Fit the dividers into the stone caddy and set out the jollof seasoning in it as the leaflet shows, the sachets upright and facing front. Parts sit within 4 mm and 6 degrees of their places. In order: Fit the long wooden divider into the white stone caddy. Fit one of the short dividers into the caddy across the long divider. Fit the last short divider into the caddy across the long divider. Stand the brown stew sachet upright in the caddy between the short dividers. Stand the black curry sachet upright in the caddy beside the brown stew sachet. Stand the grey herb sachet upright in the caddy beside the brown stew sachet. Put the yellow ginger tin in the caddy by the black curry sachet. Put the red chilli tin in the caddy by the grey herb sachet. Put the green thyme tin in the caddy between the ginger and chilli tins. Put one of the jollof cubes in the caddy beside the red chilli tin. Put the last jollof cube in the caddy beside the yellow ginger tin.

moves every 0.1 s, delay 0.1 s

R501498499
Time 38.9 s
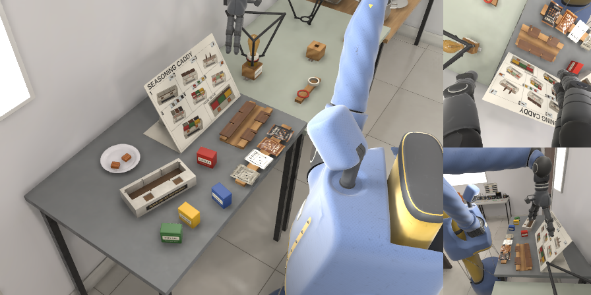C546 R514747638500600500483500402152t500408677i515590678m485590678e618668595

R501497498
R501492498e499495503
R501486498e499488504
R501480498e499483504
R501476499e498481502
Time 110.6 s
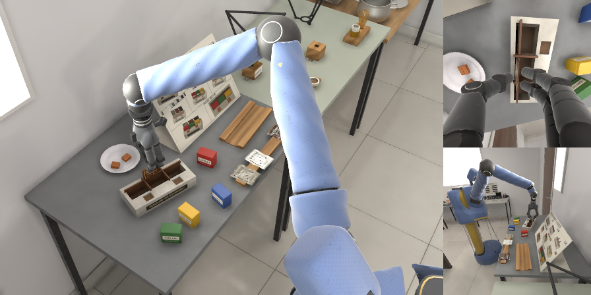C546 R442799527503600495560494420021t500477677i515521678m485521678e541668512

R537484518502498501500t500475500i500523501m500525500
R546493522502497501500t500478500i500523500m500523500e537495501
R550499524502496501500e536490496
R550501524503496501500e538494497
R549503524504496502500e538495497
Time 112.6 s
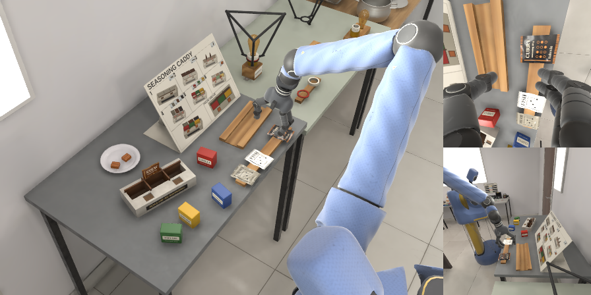C546 R550808585479597513580525445079t500449677i515550678m485550678e623663495

R527502513502499500500
R517500508501499500500
R509499504
hold
hold
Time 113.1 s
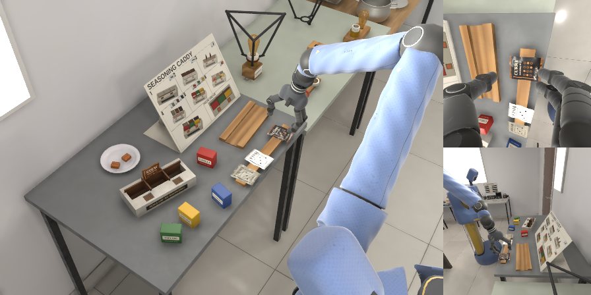C546 R559809590478597514581526447079t500449677i515550678m485550678e626664495

hold
hold
hold
R499499499
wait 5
R499505500
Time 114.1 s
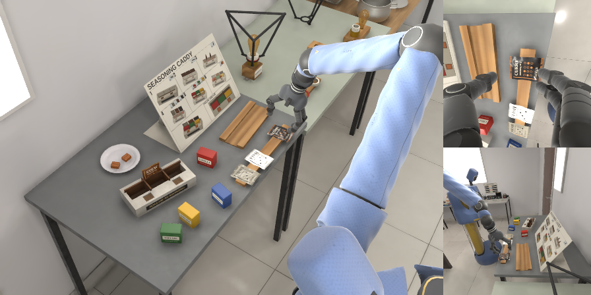C546 R559809590479597514581526447079t500449677i515550678m485550678e625664495

R499513501
R500518501
R500518500
R500514499
R501511497
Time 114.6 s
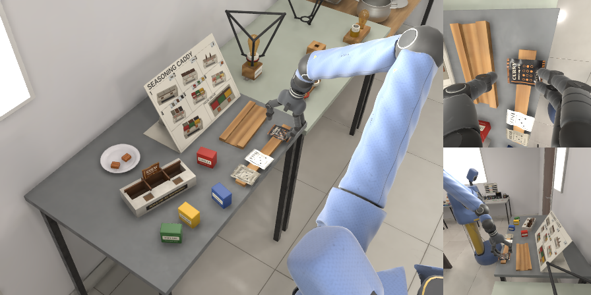C546 R558818591479597514581526447079t500449677i515550678m485550678e625668499

R503510496
R504509496t500501500i500499500
R503507497t500504500i500497500m500497500
R503504498t500503500
R501501499500499501500i500498500m500498500
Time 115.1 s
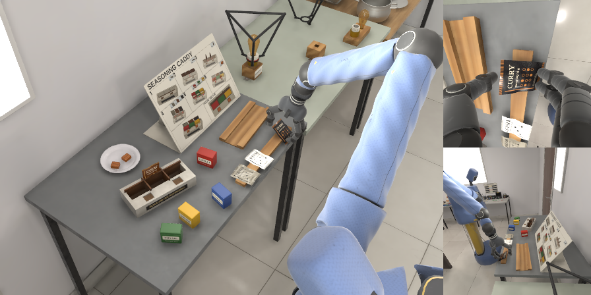C546 R560823589479597514581526447077t500450677i515550678m485550678e625670500

R498500500501499502500t500503499i500497500m500497499
R497499500t500503499
R497499500501500502500t500505500i500495500m500495500
R499499499502500502500t500505500i500495500m500495500
R502499498i500495500
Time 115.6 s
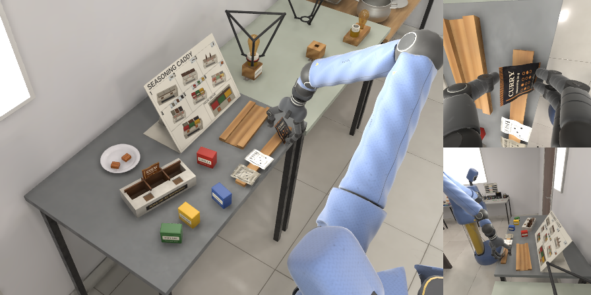C546 R559823590476596515581528448069t500454676i515546678m485546678e626671500

R503499497501500502500t500505500i500495500m500495500
R503499497t500506499i500494499m500494499
R503499497501500502500t500507499i500494500m500494500
R502499498t500506499i500494500m500495500
R503499497501500501500t500507499i500493499m500493499
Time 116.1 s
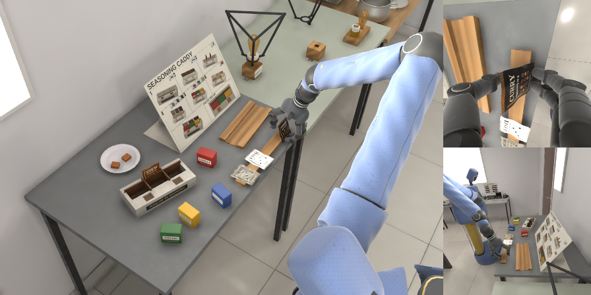C546 R561824589473595517580532449051t500464676i515537678m485537677e630672498

R503500497501500502500t500505500m500495500
R502500497501500502500t500507499i500493499m500493499
R502499497501500501500t500504500i500496500m500496500
R503499497501500501500t500505499i500495500m500495499
R503499497501500502500t500503500m500496500
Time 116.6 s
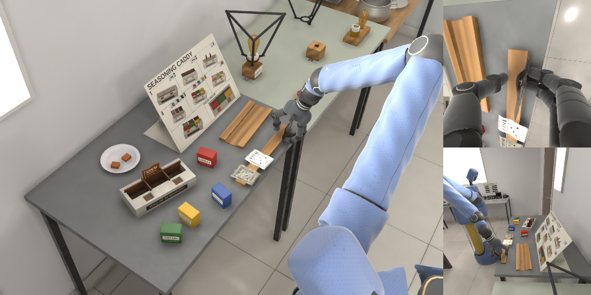C546 R562824588471594518579534449035t500472675i515529677m485529677e632672497

R503499497502500502500t500505500i500495500m500495500
R502499498t500499502i500500501m500500501
R502499498t500501502i500498501m500498501
R502499497t500502501i500498501m500498501
R504498496i500496501m500497501
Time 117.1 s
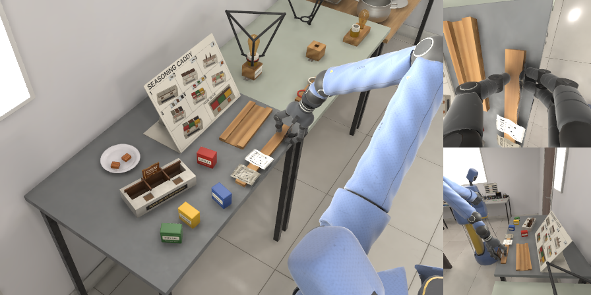C546 R563825587469593520578537450029t500475676i515526677m485526677e635672495

R505495496t500505500i500496500m500496500
R505488496498500497500i500495500m500495500
R504481496495500492500i500495500m500495500e483490505
R501476498491500486500i500498500m500499500e473492513
R497474501488500482500t500505499i500496499m500497499e464498522
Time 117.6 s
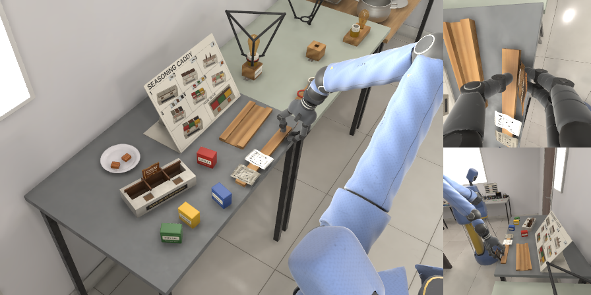C546 R566819585477596516581528448016t500481676i515519678m485519678e630667495

R495478502488500482500t500501500i500499500m500499500e460503526
R495484501490501486500t500504499i500496499m500496499e459502523
R497490500494500492500t500503501i500496501m500496501e471502516
R499496499498500497500e486504510
Rt500503501i500496501m500496501
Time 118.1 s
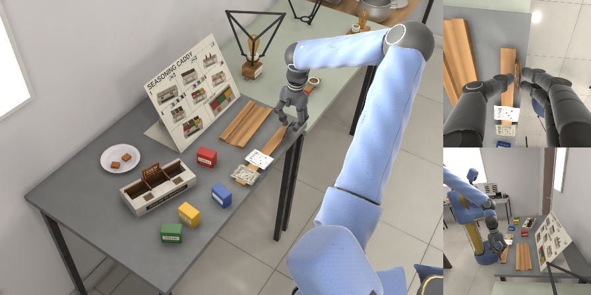C546 R565811586499600500584501446008t500485676i515515678m485516678e617666501

Rt500505500i500494500m500495500
Rt500505500i500494500m500494500
R500498499t500501500i500497500m500494500
Rt500503498i500497498m500497498
Rt500507496i500494497m500496497
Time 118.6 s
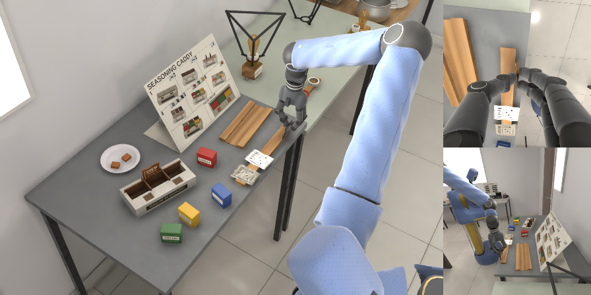C546 R565811586500600500584500445001t500487678i515511679m485511679e616665501

Rt500512495i500492496m500494497
Rm500493497
Rt500510496
hold
R501498499
hold
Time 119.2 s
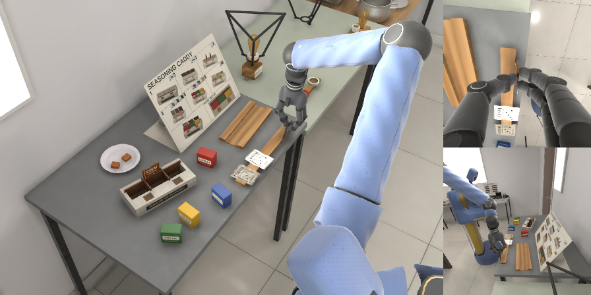C546 R566811586500600500584500445000t500489677i515511678m485511678e616665502

R501498499
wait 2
R499486498
R496473497
R484469492500501500500
R469472485500502500500
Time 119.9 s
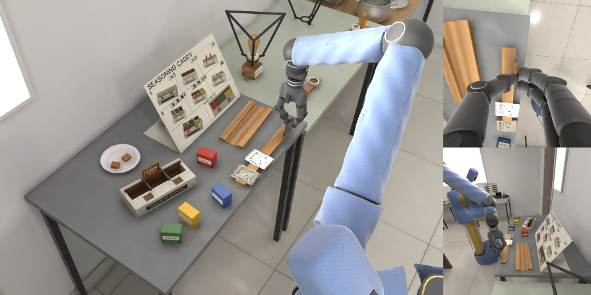C546 R565805585500600500584500445000t500489677i515511678m485511678e616662499

R457478481500503499500
R451486479499504499500
R448491478499504500500
R447492477499504500500
R448491476499505500500
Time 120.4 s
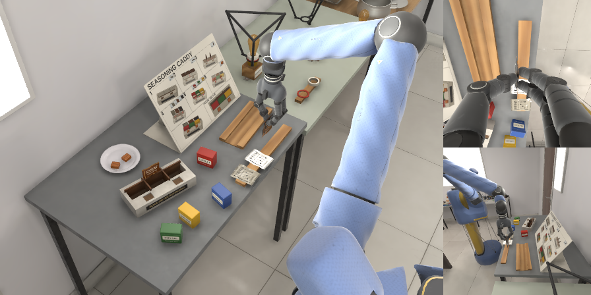C546 R542795575501600500580499440000t500489677i515511678m485511678e609658499

R448491476499505500500
R448491476499505500500
R448491477499505500500
R449490477499506500500
R449491476499506500500
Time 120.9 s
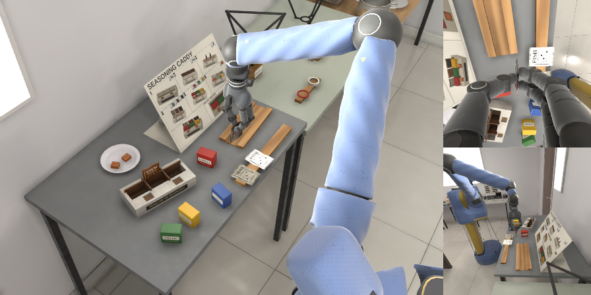C546 R509790561502600499573498432000t500489677i515511678m485511678e593660506

R448492476499505500500
R449495477499505500500
R449499477499505500500
R449503478499504500500
R450506478499504501500
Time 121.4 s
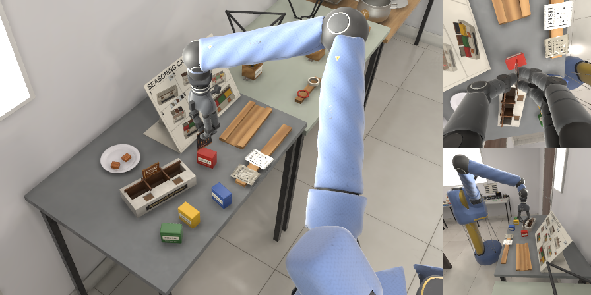C546 R480789548504600497566495425000t500489677i515511678m485511678e571663511

R452508478499504501500
R459507482
R467505485500502501500
R478503489
R487501493
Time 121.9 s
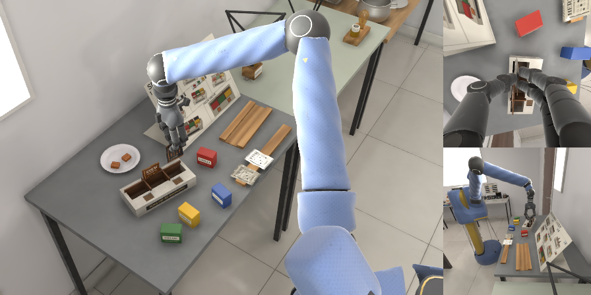C546 R458793539504600496562494421000t500489677i515511678m485511678e555665512

hold
R500499499
hold
hold
R500498498
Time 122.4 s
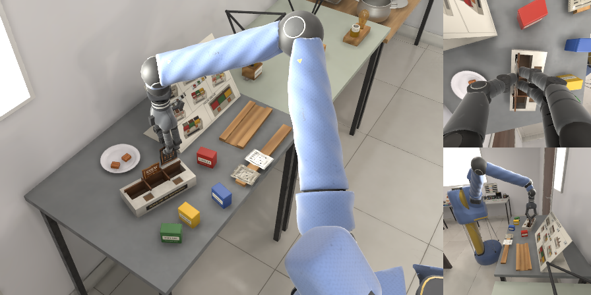C546 R454794538503600496561495421000t500489677i515511678m485511678e552666512

hold
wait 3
R501498499
hold
hold
R503500501500501500500
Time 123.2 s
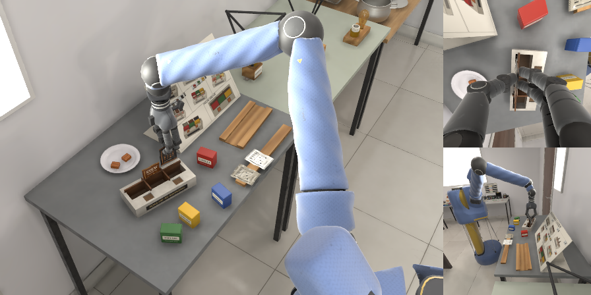C546 R454794538503600496561495421000t500489677i515511678m485511678e552666512

R504503502499502500500
R503506501
R501507499
R499505495
R499503493
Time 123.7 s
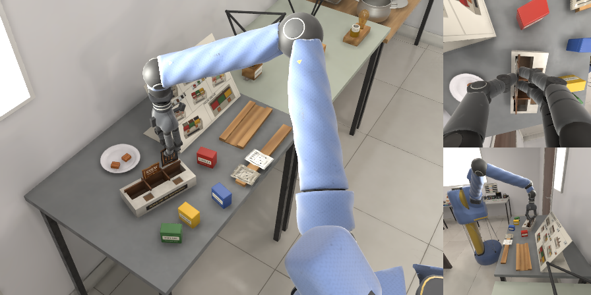C546 R454798538503600495560494420000t500489677i515511678m485511678e552668514

R500505495
R501508498
R501511500
R502513501
R501514501
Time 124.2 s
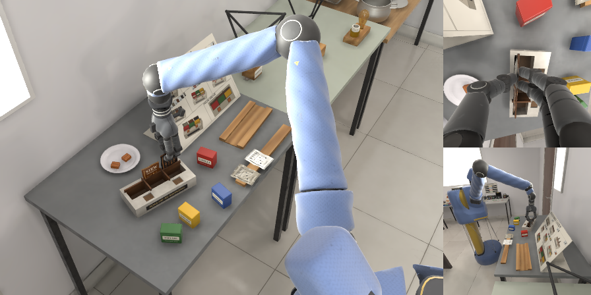C546 R454803537503600495560494420000t500489677i515511678m485511678e551670515

R501513499
R501507498
hold
R501498499
hold
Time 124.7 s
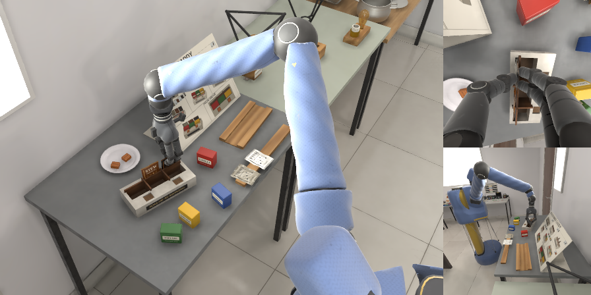C546 R455808538503600495560494420000t500489677i515511678m485511678e550673517

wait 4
Rt500505498i500496499m500496499
Rt500501500i500499500m500499500
Rt500498500i500502500m500502500
Rt500497500i500503500m500503500
Rt500496499i500504499m500504499
Rt500494500i500505500m500505500
Ri500504500
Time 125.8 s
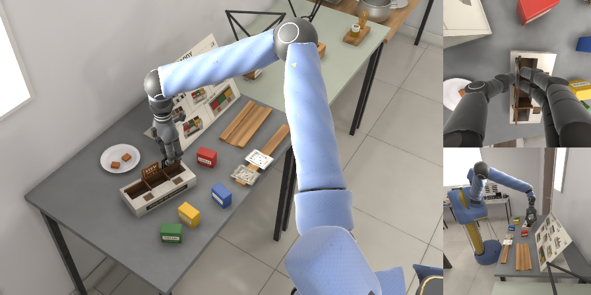C546 R455808538503600495560494420007t500485676i515514678m485515678e550673517

Rm500502500
hold
hold
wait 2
R501486499
R503474499t500496500i500504500m500504500
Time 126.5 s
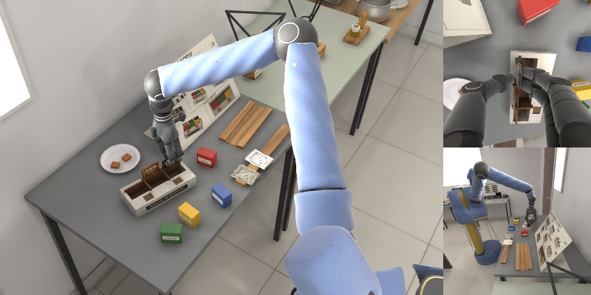C546 R455808538503600495560494420014t500481677i515517678m485517678e550673517

R512472497501499501500t500488500i500512500m500512500
R523478497502498501500t500480500i500520500m500520500e523488494
R533487497503496502500t500475500i500522500m500523500e526480488
R538494497503495502500t500478500i500523500m500523500e528476484
R541498496504495503500e535485489
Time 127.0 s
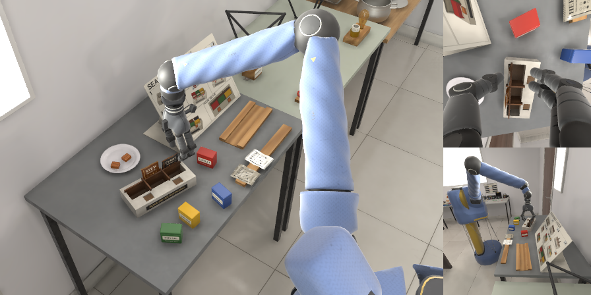C546 R466797537500600498564499423058t500458677i515538679m485539678e562664512

R542501496504494503500
R542503496504493504500
R541506497505493504500
R541507496505493504500
R542508496505493504500
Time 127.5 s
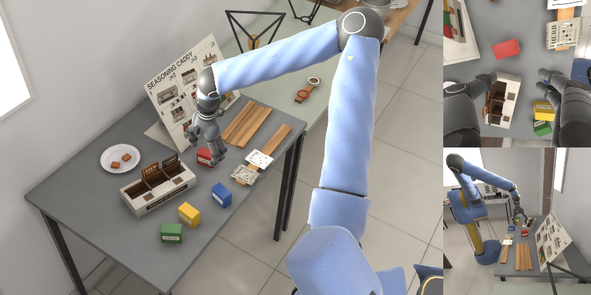C546 R489800536492599507572510432079t500448677i515550679m485550678e587660507

R543510496505493505500
R544511496504493505500
R545512496504493505500
R541510497503494504500
R535509497502496503500
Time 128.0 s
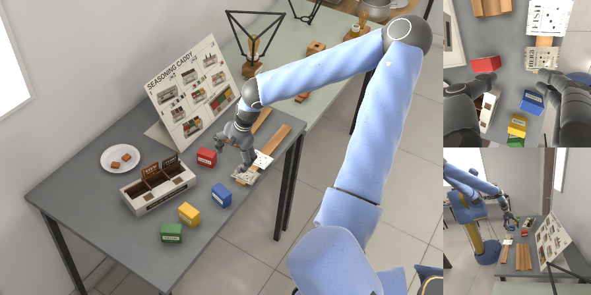C546 R512806535481597513579523444079t500448677i515550679m485550678e613660498

R525506498502498501500
R516503498501499500500
R507500499
R502499499500500500500
R500499499
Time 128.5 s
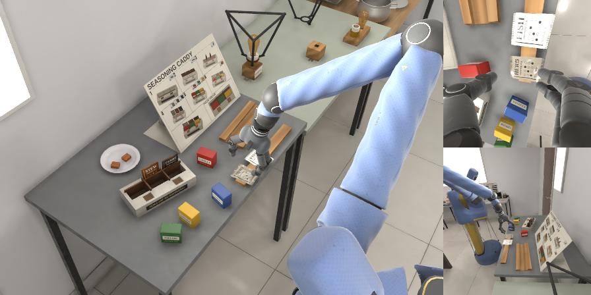C546 R522809535478597514581526447079t500448677i515550679m485550678e624659492

hold
hold
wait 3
R500506500
R501513500
R501517500
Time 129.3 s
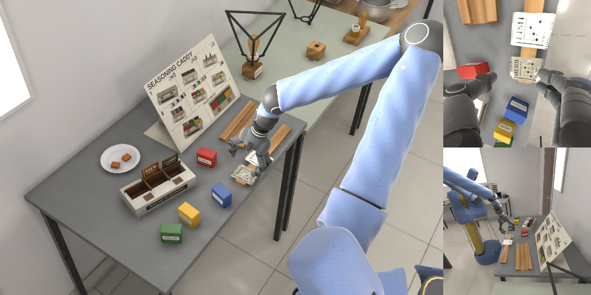C546 R522811535478597514581526447079t500448677i515550679m485550678e623660493

R501518500
R500515499
R501512498
R503510497
R504509495m500499500
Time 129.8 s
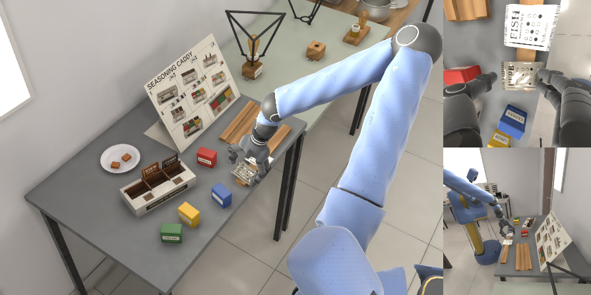C546 R523821535478597514581526447079t500448677i515550679m485550678e621666499

R504507496t500504500i500497500m500497500
R503504498t500503500
R500501499i500498500m500498500
R498500500501500501500t500504499i500497499m500496499
R498500500501500502500t500505499i500495499m500495499
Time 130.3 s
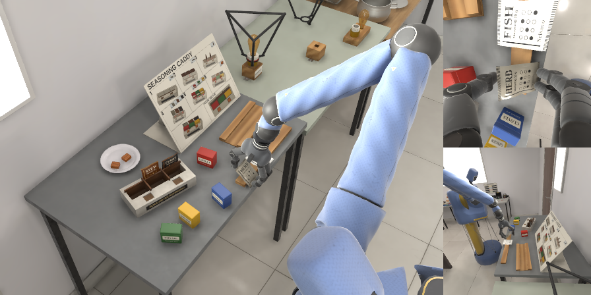C546 R524824535478596515580526447073t500452677i515548678m485548678e621667500

R498500500501500502500t500505499m500495500
R500499499502500502500t500505499i500496500m500496500
R502499498502500502500t500505500i500496500m500496500
R503499497501500502500t500504500i500496500m500496500
R503499497501500502500t500504500i500496500m500496500
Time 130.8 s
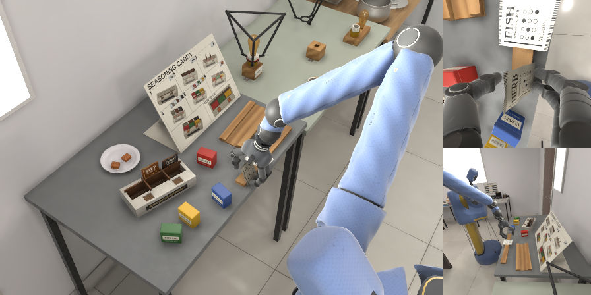C546 R524824535475595517580530447060t500459676i515542677m485542677e623667499

R503499497501500502500t500504500i500495500m500495500
R503499497501500502500t500505500i500495500m500495500
R503500497t500506500i500495500m500494500
R503500497501500501500i500495500m500495500
R503499497501500502500t500507498i500493499m500493499
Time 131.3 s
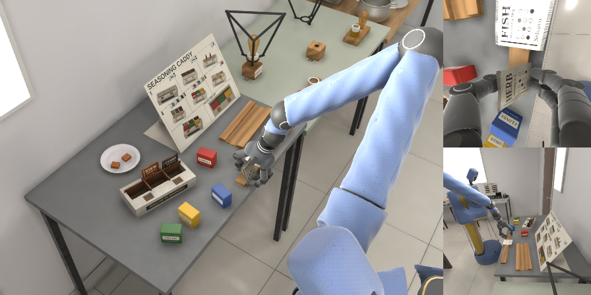C546 R525824534473594518579533448046t500466676i515535677m485535677e626667498

R503499497501500502500t500505500i500495500
R503499498502500501500t500507499i500494499m500494499
R503499498502500501500t500503500i500496500m500496500
R503500497501500502500t500502501i500498501m500498501
R503500497t500501502i500498502m500498502
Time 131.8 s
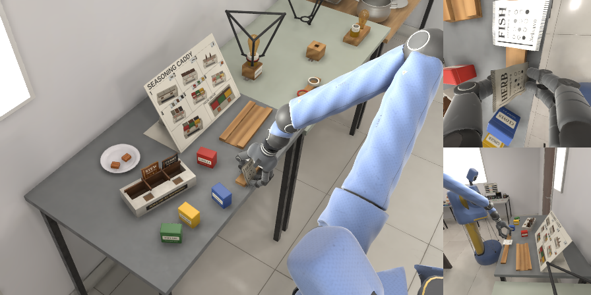C546 R527825533469593520578537449031t500474675i515528677m485527677e630668495

R502499497i500497501m500498501
R502499497t500503501i500496501m500496501
R504498496t500505500i500495500m500495500
R505495495t500505500i500495500m500495500
R505488495498500497500t500505500i500494500m500495500
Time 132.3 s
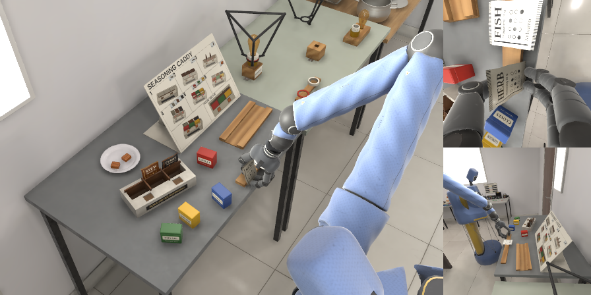C546 R529824531469593520577537449023t500477677i515523678m485523678e631667494

R504481497495500493500t500502499i500498499m500498499
R502476499491500486500t500506498i500495499m500495499
R498475501488500482500t500502500i500499500m500499500e460486512
R495478502488500483500t500504499i500496499m500497499e467501519
R496484502491500486500t500500501i500498501m500498501e471505519
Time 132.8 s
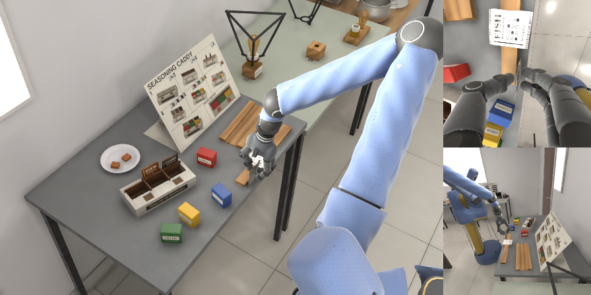C546 R530814530490599507583512445012t500483676i515517678m485518678e621658493

R499491500495500492500t500503501i500496501m500496501
R499496498498500497500t500503501i500496501
Rt500504500i500494500m500495500
Rt500505500i500494500m500494500
Rt500505500i500494500m500494500
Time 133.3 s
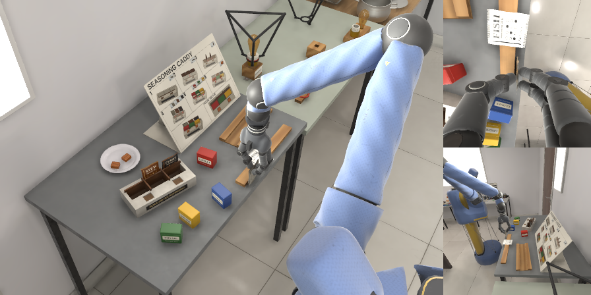C546 R529811531500600500583500445003t500487677i515512679m485513678e613659497

Rt500501499i500498499m500499499
Rt500504498i500496498m500497498
Rt500508496i500494497m500494497
Rt500510495i500492496m500492496
Rm500493497
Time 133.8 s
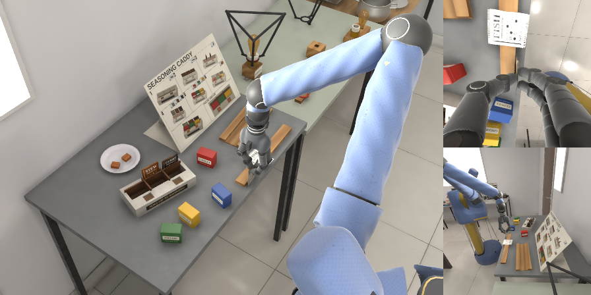C546 R529811531500600500583500445000t500488676i515510678m485512678e613659498

Rm500492497
Ri500492497
hold
hold
R500486499
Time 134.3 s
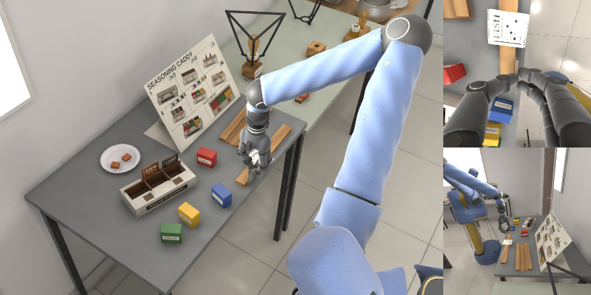C546 R529811531500600500583500445000t500489676i515510678m485511678e613659498

R496473499
R482467496500501500500
R467466494500503500500
R456471493499504499500
R450477492499504499500
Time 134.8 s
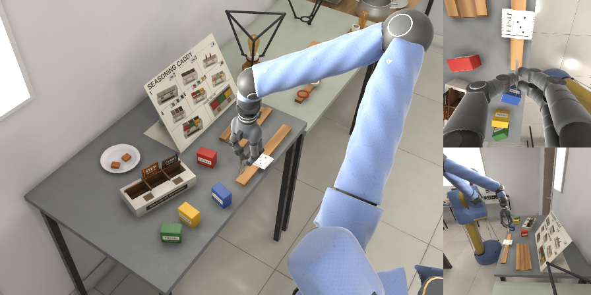C546 R516795529500600500581500442000t500489676i515510678m485511678e607654495

R447482490499504499500e461501515
R446484487499505500500e458501514
R447487482500506500500
R448490480500506500500
R448495482499505500500e458512517
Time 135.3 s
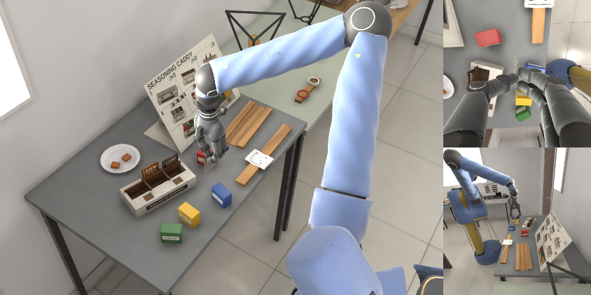C546 R486788521502600499575498434000t500489676i515510678m485511678e584653502

R448500487499505500500e463532530
R452503492499505500500e468546538
R456504495499505501500e466539529
R457503496500505501500e461519513
R457502495500504500500
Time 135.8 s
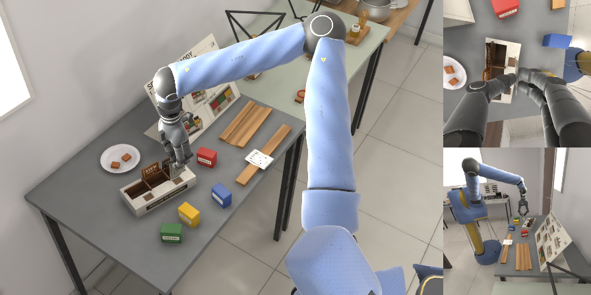C546 R459790517503600497568496427000t500489676i515510678m485511678e562667514

R456502495500504500500
R453504497500504501500
R452505498500504501500
R456505499500503501500
R462503498500502501500
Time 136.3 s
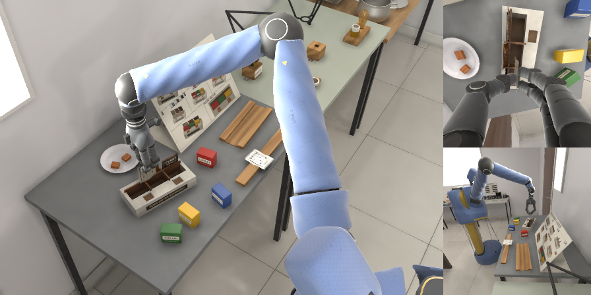C546 R433793515505600496562494422000t500489676i515510678m485511678e534666509

R473501498
R484500498
R492499499
R497498499500501501500
R500498499500501501500
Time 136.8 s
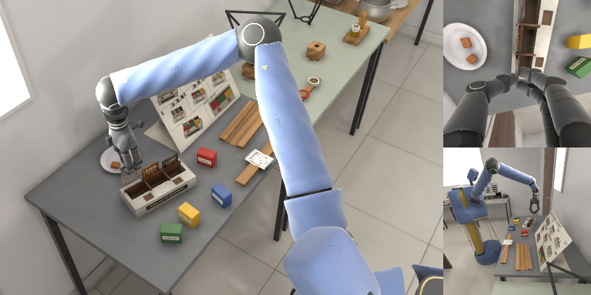C546 R424794514504600496561495421000t500489676i515510678m485511678e526666506

R501498499500500501500
hold
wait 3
R502498499
hold
hold
